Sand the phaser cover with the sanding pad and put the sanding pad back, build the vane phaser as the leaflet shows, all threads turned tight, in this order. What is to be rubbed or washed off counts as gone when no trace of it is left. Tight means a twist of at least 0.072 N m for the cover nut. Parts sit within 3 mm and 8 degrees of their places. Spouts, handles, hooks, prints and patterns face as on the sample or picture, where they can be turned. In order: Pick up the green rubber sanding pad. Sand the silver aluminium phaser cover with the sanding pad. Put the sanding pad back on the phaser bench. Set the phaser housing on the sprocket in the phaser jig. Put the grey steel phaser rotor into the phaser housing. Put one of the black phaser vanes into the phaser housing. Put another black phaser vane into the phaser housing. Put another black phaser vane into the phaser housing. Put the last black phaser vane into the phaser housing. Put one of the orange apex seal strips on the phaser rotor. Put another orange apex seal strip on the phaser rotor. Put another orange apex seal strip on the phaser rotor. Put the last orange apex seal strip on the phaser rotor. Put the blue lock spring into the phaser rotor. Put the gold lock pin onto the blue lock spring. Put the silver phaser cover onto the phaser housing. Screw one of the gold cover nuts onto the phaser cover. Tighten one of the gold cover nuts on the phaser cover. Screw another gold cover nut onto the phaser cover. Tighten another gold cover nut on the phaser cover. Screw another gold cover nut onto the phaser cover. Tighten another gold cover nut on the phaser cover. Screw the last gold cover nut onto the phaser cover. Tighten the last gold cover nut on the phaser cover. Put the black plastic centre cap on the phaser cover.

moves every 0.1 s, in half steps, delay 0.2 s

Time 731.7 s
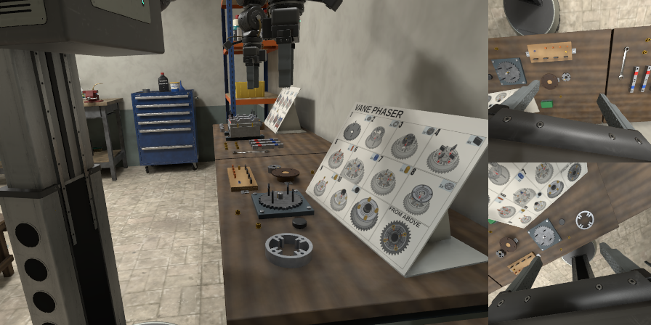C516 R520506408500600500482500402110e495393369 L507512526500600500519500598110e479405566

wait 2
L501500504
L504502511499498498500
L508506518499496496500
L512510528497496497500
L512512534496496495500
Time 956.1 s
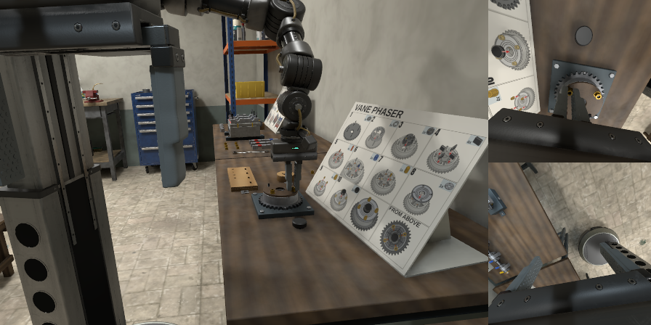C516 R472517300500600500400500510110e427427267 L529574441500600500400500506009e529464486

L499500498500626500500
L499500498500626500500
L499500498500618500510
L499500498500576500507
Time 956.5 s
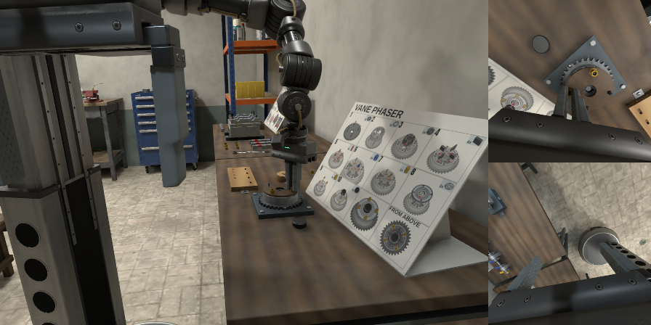C516 R473517300500600500400500510110e427427267 L529574440500600500441500581009e529463486

L500500500500532500500
hold
L501500502500492500500
L498500501500450500500
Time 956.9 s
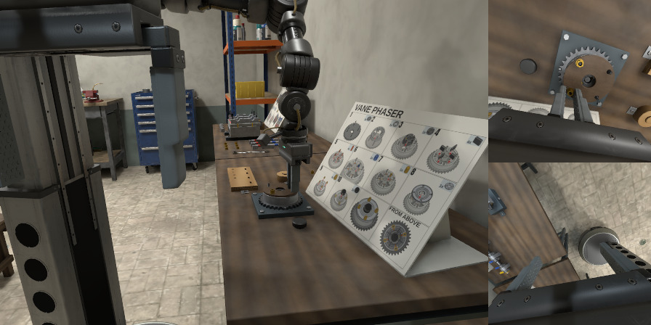C516 R473517300500600500400500510110e427427267 L529574440500600500483500599016e530459482

L498500501500406500500
L500500500500382500500
L503500501500376500500
L500500500500374500500
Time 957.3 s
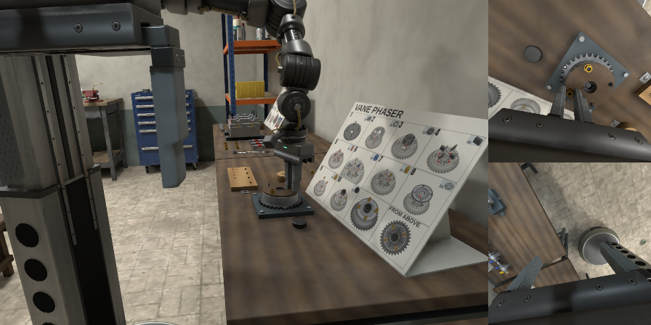C516 R472517300500600500400500510110e427427267 L529574440500600500444500583016e529462485

L499500503500376500500
L498500501500374500500
L500500500500376500500
L500500500500374500500
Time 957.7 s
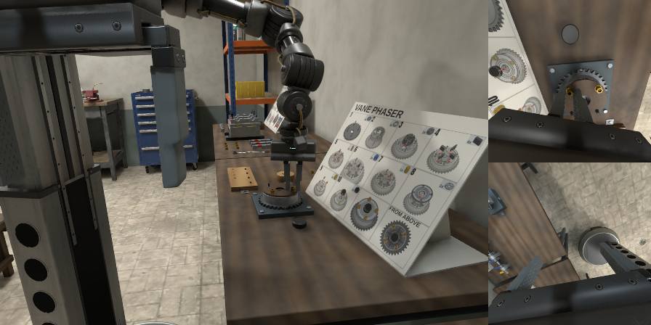C516 R473517300500600500400500510110e427427267 L529574440500600500401500510016e527469490

L500500500500376500500
L500500500500376500500
L500500500500376500500
L500500500500376500500e489524510
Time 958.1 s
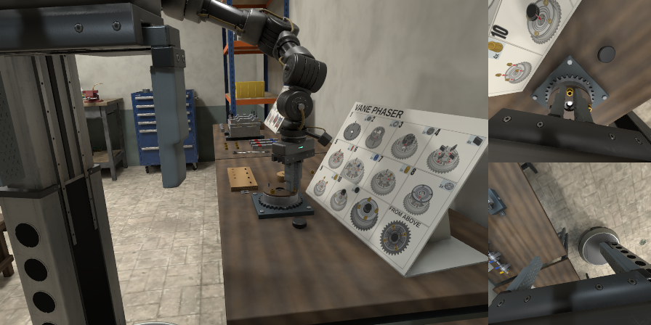C516 R473517300500600500400500510110e427427267 L529574440500600500429500430016e525475493

L500502500500376500500
L500500500502376499500
L498500501500376500500e496510501
L500500500500374500500e502498499
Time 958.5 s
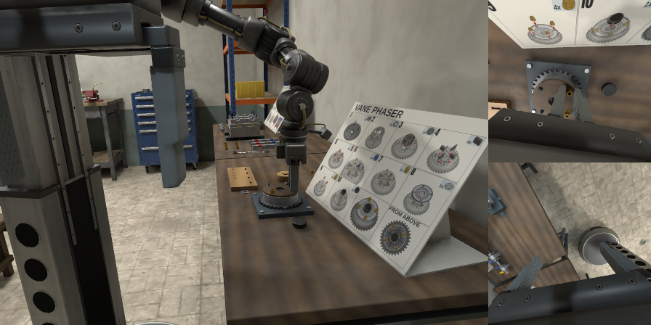C516 R473517300500600500400500510110e427427267 L529575440500600500507500400016e522481496

L500500500500376500500e502496499
L499500498500378500500e501496497
L500500500500376500500
L500500500500374500500e500500500
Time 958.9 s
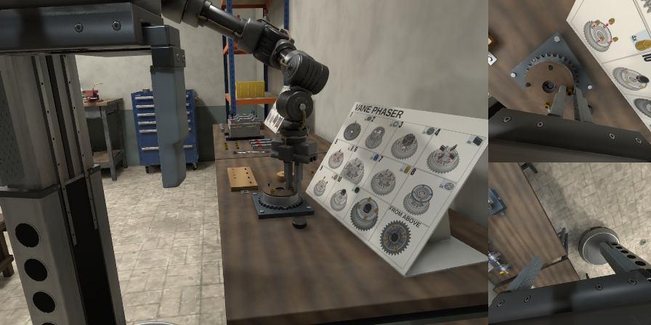C516 R473517300500600500400500510110e427428267 L529574440500600500581500441016e522482496

L499500503500376500500e500500500
L500498500500376500500e503494497
L498500501501382502484
L500500500500422500500
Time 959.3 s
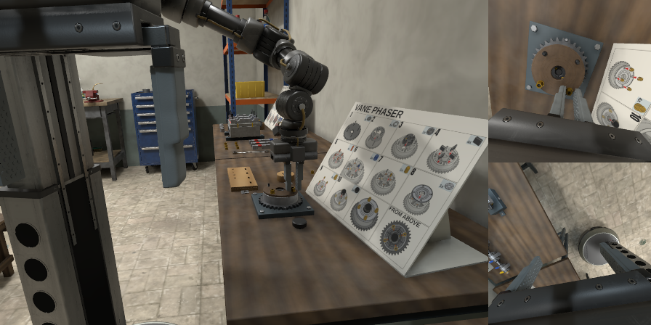C516 R473517300500600500400500510110e427427267 L529574440500600500597500524016e522482496

L500500500500468500500
hold
hold
hold
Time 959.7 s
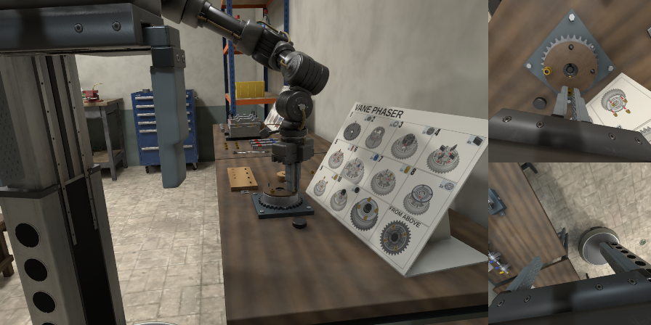C516 R473517300500600500400500510110e427427267 L529575440500600500576500564009e521483496

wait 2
L500500500500550500500e509482497
L500500500500598500500
L500500500500626500500
L500500500500626500500
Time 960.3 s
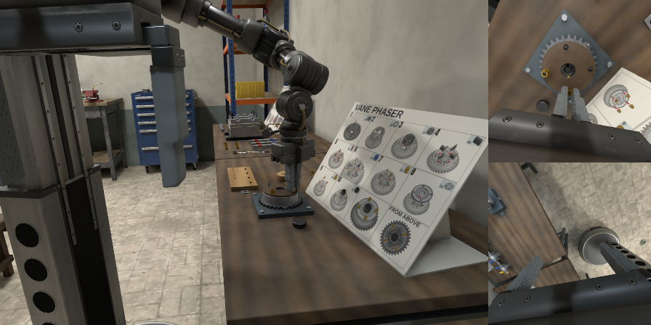C516 R472517300500600500400500510110e427427267 L529575440500600500589500546009e522482496

L500500500500626500500e514468487
L500500500500626500500
L500500500500628500500
L500500500500626500500
